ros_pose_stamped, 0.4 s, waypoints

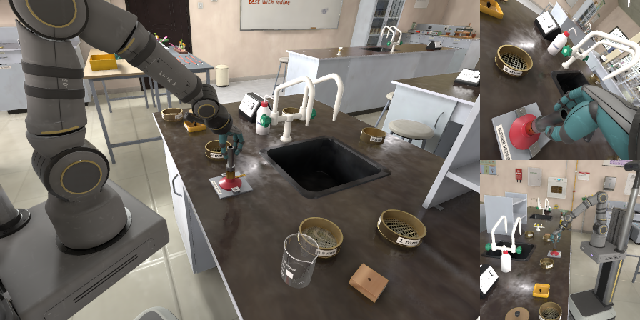R 448 -60 121, -1 0 -100, 100 -5 -1, 28, tips 12 19 104, 20 60 105, 5 60 105. Camera -61 -490 503, 68 52 -52, 62 -78 2
pose: {position: {x: 0.4480, y: -0.0602, z: 0.1211}, orientation: {x: -0.723, y: -0.691, z: 0.005, w: 0.004}}
gripper: {position: 0.0282}
thumb: {thumb_x: 0.0123, thumb_y: 0.0191, thumb_z: 0.1041}
index: {index_x: 0.0197, index_y: 0.0602, index_z: 0.1046}
middle: {middle_x: 0.0049, middle_y: 0.0596, middle_z: 0.1049}

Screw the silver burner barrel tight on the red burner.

pose: {position: {x: 0.4497, y: -0.0586, z: 0.1220}, orientation: {x: -0.436, y: -0.900, z: 0.001, w: 0.002}}
gripper: {position: 0.0278}
thumb: {thumb_x: 0.0119, thumb_y: 0.0187, thumb_z: 0.1041}
index: {index_x: 0.0197, index_y: 0.0597, index_z: 0.1046}
middle: {middle_x: 0.0049, middle_y: 0.0593, middle_z: 0.1049}
